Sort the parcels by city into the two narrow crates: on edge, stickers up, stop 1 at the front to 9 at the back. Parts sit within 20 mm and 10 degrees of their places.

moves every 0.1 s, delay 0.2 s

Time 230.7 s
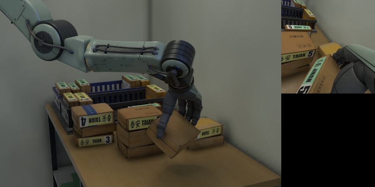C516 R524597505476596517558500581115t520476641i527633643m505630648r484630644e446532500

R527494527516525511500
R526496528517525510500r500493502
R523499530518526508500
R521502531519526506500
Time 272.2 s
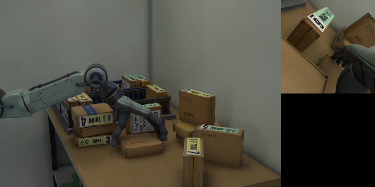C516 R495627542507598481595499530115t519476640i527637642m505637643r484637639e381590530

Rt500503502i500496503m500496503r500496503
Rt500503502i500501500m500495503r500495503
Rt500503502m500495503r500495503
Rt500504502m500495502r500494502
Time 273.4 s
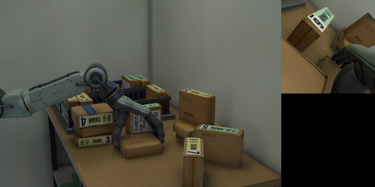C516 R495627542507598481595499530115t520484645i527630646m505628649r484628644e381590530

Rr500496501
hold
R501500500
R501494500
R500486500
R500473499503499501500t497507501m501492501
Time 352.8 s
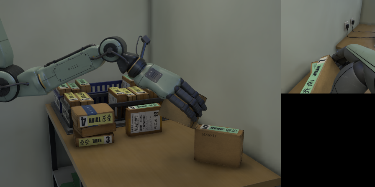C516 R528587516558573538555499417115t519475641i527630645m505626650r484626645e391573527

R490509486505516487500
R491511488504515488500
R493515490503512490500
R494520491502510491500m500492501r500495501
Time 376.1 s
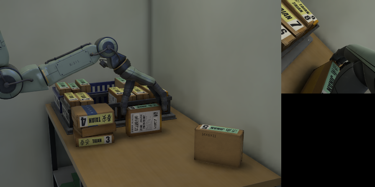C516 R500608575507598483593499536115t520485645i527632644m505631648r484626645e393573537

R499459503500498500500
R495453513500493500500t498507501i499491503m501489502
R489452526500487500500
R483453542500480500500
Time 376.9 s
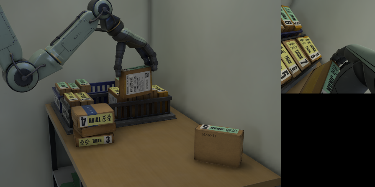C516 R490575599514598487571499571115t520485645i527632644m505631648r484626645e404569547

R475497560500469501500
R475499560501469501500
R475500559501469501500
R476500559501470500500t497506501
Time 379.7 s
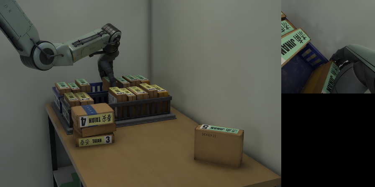C516 R465607665518598508463499593115t519484645i527632645m505630648r484626645e412558571

R510499503
R507500501
R504500499
R504501497
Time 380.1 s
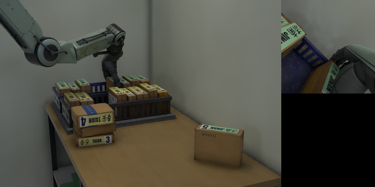C516 R468607666518598508463499593115t521484645i528632645m506630649r484626645e415555573

R504502496
hold
R503501498i499489503m500488502r500496501
hold
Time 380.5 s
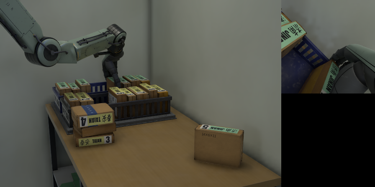C516 R468607666518598508463499593115t521484645i528632645m506630649r484628645e415556572

hold
Rt497505500i499493502m500491501r500497501
R502500499t499502500i500498501m500497500r500499500
R502499499t500499500i500501500m500501500r500501500
R502498500i500501500m500501500
Rt499500500i499500500m500500499r500501499
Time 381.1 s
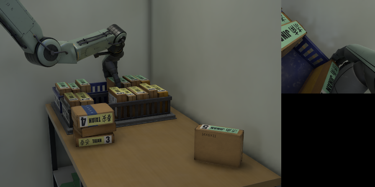C516 R469607665518598508463499593115t522483645i528633644m507631648r484628645e415556572

R501498500t499500499i499500499m500500499r500501499
Rt498497498i499502498m499502498r500503498
Rt497493495i499507494m499507494r500508495
Rt497492495m499508493r500508494
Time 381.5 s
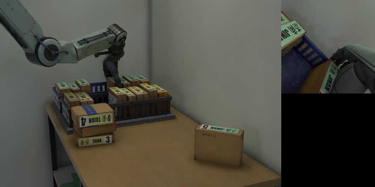C516 R469606666518598508463499593115t522481644i528635643m507633647r484629644e415555572

R499500500t498495497i500504497m499505496r500508495
Rt500498499i500500501
hold
Ri500498502m500499500
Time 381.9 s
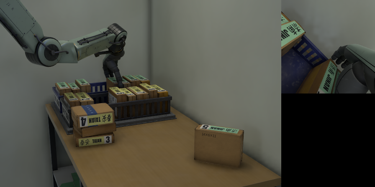C516 R469606666518598508464499593115t519473639i527641638m505640641r484639638e415555572

R499500499
hold
hold
hold
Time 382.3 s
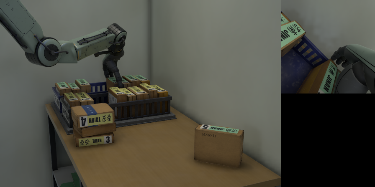C516 R469606665518598508463499593115t520473639i527639640m505639641r484640637e415556572

R500494500
R501487499
R505478492500504500500
R510474482499508501500
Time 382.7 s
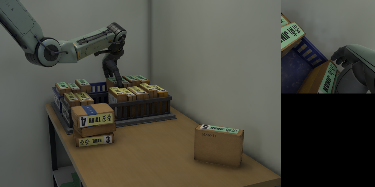C516 R469603665518598508463499593115t520473639i527639640m505639641r484640637e415556572

R518481467499514501500
R526490455500520500500t500498499i500502499m500502499r500502498
R529497448500524500500t499495497i500504496m500505496r500505496
R530499447500525500500t500499499i500502499m500502499r500502498
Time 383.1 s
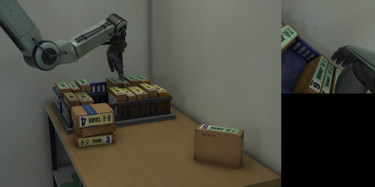C516 R477595652519598504484499599115t520473639i527639640m505640641r484640637e414560565

R531501446499524500500t500496498i500504497m500504497r500503497
R531501446499524500500t500494497i500506496m500505496r500505495
R531501446499525500500t500495497r500505496
R531500446499525500500i500503497
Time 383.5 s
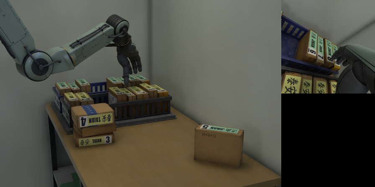C516 R493595625518598496526499597115t519466636i527646635m505646636r483647631e411565554

R531500446499524500500t500499499m500501499
R532500446499524500500t500499499
R532501446499525500500
R531501446499525500500
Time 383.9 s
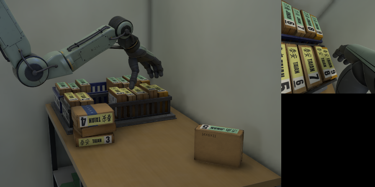C516 R505595604515598491556499583115t520464634i527647634m505648635r483648630e410566547

R531501445499525499500
R531500445499524499500
R532500446499524500500
R532500446499525500500
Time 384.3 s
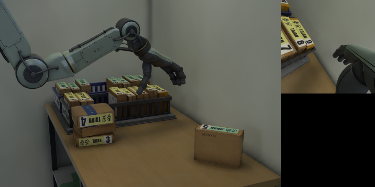C516 R519595580511598486582499557115t520464633i527648633m505648634r483648630e413566542

R532501445499525499500
R532501445499524499500
R532500445499524499500
R532499446500525499500
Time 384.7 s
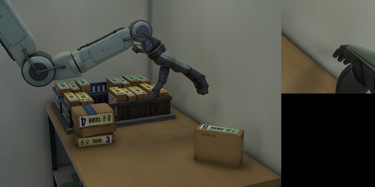C516 R535595553504598483598500518115t520464633i527648633m505648634r484648630e421563539

R532500446500525500500
R532502446499524500500
R530509449499522499500
R526515454499520499500
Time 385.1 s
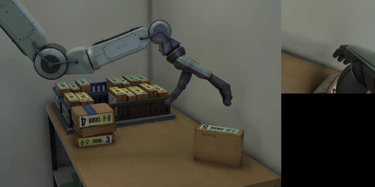C516 R547595533497599483599500484115t520464633i527648633m505648634r484648630e434555535

R520516464499516499500
R514514476499510499500
R507509488499505499500
R502503497
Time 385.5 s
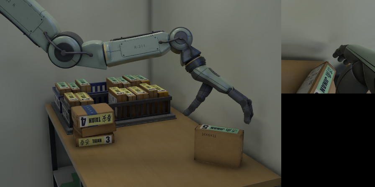C516 R557602516493598484592500460115t520464633i527648633m505648634r484648630e445546531

R500500500
hold
hold
hold
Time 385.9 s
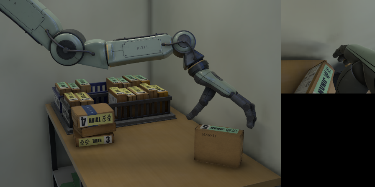C516 R557602516494598484592499460115t520464633i527648633m505648634r484648630e445546531

hold
R501500501
hold
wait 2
R500503499
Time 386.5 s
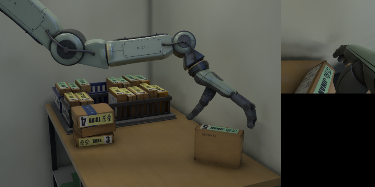C516 R557602516494598484592499460115t520464633i527648633m505648634r484648630e445546531

R499507499
R498513499
R498517499500501500500
R499514499
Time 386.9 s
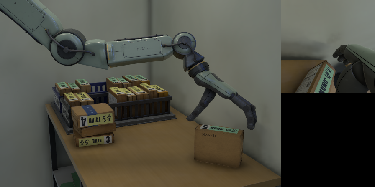C516 R557606516494598484592499460115t520464633i527648633m505648634r484648630e445546531

R499509500
R499504500
hold
hold
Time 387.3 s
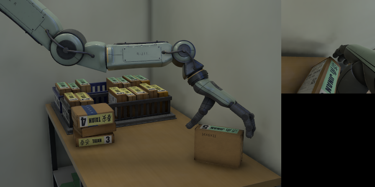C516 R557610515494598484591499459115t520464633i527648633m505648634r484648630e445546531

Rt500504503i500496503m500497503r500496503
Rt500506503i500495504m500495504r500495504
Rt500505503i500495504m500495504r500495504
R500500500i500496504m500495504r500495504
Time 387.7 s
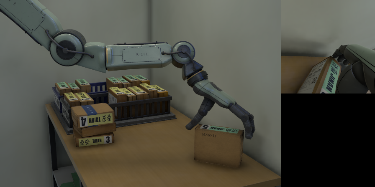C516 R557610515494598484591499459115t520467636i527644637m505644638r484644633e445546531

Rt500496498i500496504m500495504r500495504
Rt500495497i500495504m500495504r500495504
Ri500493504m500495503r500495504
Ri500498501m500495504r500495503
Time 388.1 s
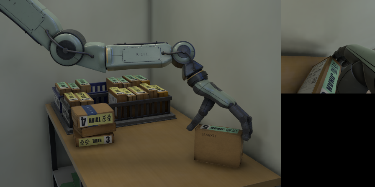C516 R557610515494598484591499459115t519465634i527639641m505638643r484638638e445546531

Ri500500499m500495503r500494503
Ri500501499m500495503r500494503
Ri500499501m500499500
Rt500504502i500496502m500498500
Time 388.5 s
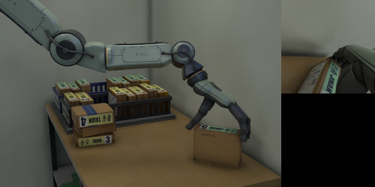C516 R557610515494598484591499459115t519464634i527638641m505634646r484632642e445546531

Rt500509505i500493503m500497500
Rt500514508i500490504m500494501
Rt500512506i500491503m500494501
Rt500512505i500489505m500491503r500499501
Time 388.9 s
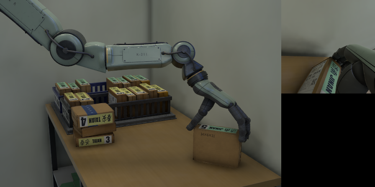C516 R557610515494598484591499459115t519470638i527634643m505632646r484630643e445546531

Rt499511503i500487505m500489503r500496502
Rm500489503
Ri500486505r500497501
R500497500t497507502
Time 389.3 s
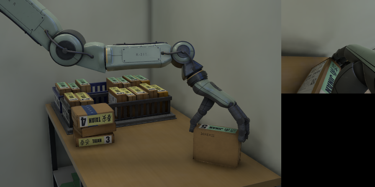C516 R557610515495598483591498459115t521477641i527633644m505630647r484627645e445546531

R500491500
R500479500
R500464500
R496455506500497500500
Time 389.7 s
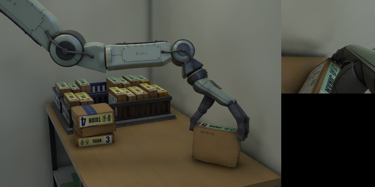C516 R557604515494598484591499459115t520476641i527632645m505630648r484626645e444547531

R490454515500493500500t498506502m501490502
R484456523500490501500
R479460532500486501500
R475464538500483501500
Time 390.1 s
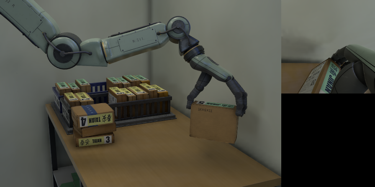C516 R553587521496598483595498468115t520475641i528632645m505629648r484626645e441550532

R470469544500480501500
R466475549500478501500t498506501
R464485553500476501500
R463494554500476501500
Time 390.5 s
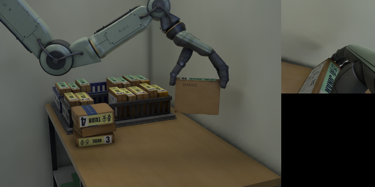C516 R538572542502598482600498502115t520476641i528632645m506629648r484626645e433556537

R463499553501476501500
R464500553501476501500
R464500553501476501500
R463500553501476501500
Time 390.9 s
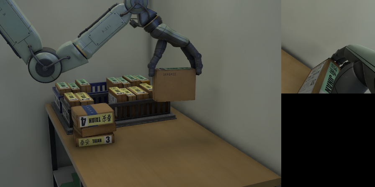C516 R521572566509598484593498537115t520476641i528632645m506629648r484626645e422562541

R463499553501476501500
R464499553500475501500i499486504m500489501
R464499552500475501500
R464500552501476501500
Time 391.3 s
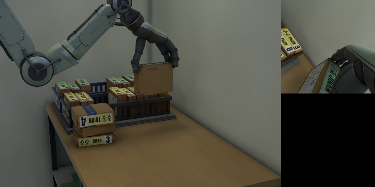C516 R507572586513598487576499565115t520476641i528632645m506629648r484626645e415565545

R464500553501476501500
R464499553501476501500
R464499553501476501500
R464499553501475501500
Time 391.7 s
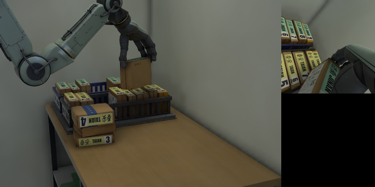C516 R491572608516598492547499588115t520476641i527631645m505629648r484626645e411566550

R464499553501475501500
R464500552501476501500
R464499553501476501500
R464499553501476501500
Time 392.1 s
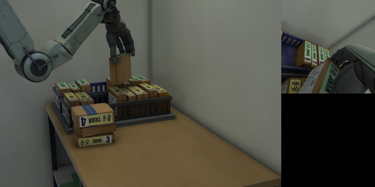C516 R475572631518598498512500599115t520476641i527631645m505629648r484626645e410564558

R465502551501477500500
R467507549501478500500t498505502m501488502
R474510539501482501500
R482510525501488501500
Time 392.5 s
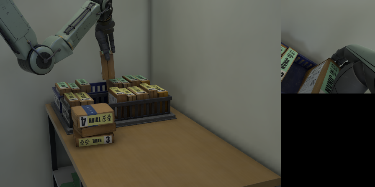C516 R457575656517598505473500596115t520475641i527631645m506629649r484626645e410560568

R491506513501494501500
R497502504501498500500
hold
hold
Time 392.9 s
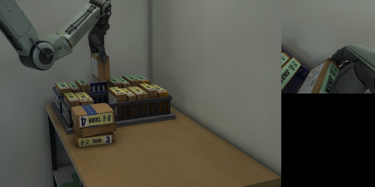C516 R454577661516598507466499594115t520475641i528630645m506628649r484626645e410558571

R499501500501499501500
R499505501501498502500
R499514500501498502500
R499522500501498502500
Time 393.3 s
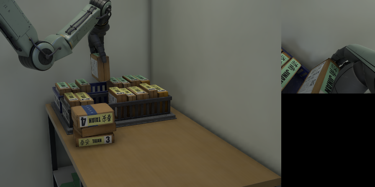C516 R453578661515599508464498593115t520475640i528630645m506628649r484626645e410559571

R499529500
R500532500
R499533500501500500500
R499532501
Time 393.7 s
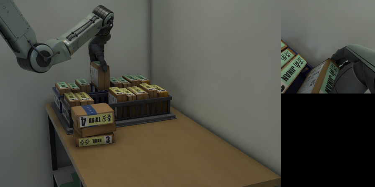C516 R453591661512599509462496593115t520475640i528630645m506628649r484626645e408561568

R500529501
R501524501
R504515502
R507507503
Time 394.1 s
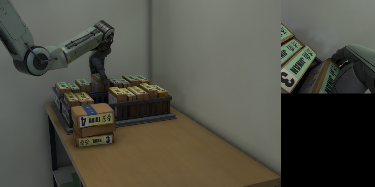C516 R453604662512599510463496593115t520475640i528630645m506628649r484626645e407562566

R509501503i500486505m500490502
R509499503
R507498501
R503500499
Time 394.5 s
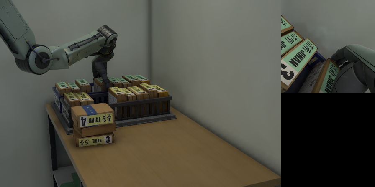C516 R457607663512599510463496593115t521474641i528631646m506628650r484626645e409560568

R503501498
R503501497
hold
R502500498
